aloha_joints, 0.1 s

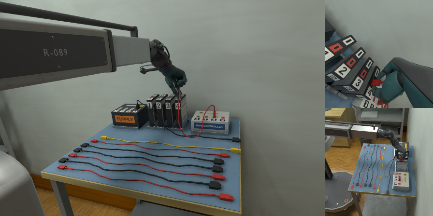R joints 3 87 192 -22 -53 4, 821 -92 169, -6 -33 -94, 99 -10 -3, 6, tips 15 30 122, 15 66 123, 7 35 80, -9 30 75, -18 32 67. Torso joints 700. Base. Camera 1 -329 386, 88 35 -31, 34 -94 -9
[0.045, 1.520, 0.192, -0.380, -0.922, 0.076, 0.06, 0.015, 0.030, 0.122, 0.015, 0.066, 0.123, 0.007, 0.035, 0.080, -0.009, 0.030, 0.075, -0.018, 0.032, 0.067, 0.700, 0.000, 0.000, 0.000]

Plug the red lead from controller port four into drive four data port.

[0.069, 1.540, 0.187, -0.280, -0.905, -0.009, 0.10, 0.015, 0.027, 0.122, 0.015, 0.068, 0.123, 0.006, 0.036, 0.086, -0.008, 0.031, 0.078, -0.017, 0.032, 0.069, 0.700, 0.000, 0.000, 0.000]
